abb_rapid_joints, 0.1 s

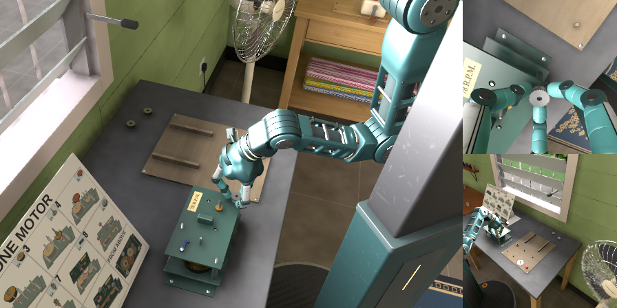R joints -82 -15 128 -19 -77 -152, 152 270 95, 0 -1 -100, -61 -79 1, 23, tips 0 -20 152, 17 10 153, -17 10 153. Torso joints 751. Base. Camera -434 617 892, 63 -34 -70, -40 -91 9
MoveAbsJ [-81.8,-15.3,127.9,-18.8,-76.6,-152.1], vmax, fine, tool0;
g_MoveTo 23.4;
Set_thumb [0.0,-20.3,152.3];
Set_index [17.3,10.0,152.6];
Set_middle [-17.2,9.9,152.6];
Set_torso [751.4];
Set_base [0.0,0.0,0.0];

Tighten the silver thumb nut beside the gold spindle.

MoveAbsJ [-87.9,-11.0,124.5,-34.4,-91.2,-125.5], vmax, fine, tool0;
g_MoveTo 4.6;
Set_thumb [0.0,-7.3,146.3];
Set_index [1.3,1.0,143.6];
Set_middle [-1.2,0.9,143.6];
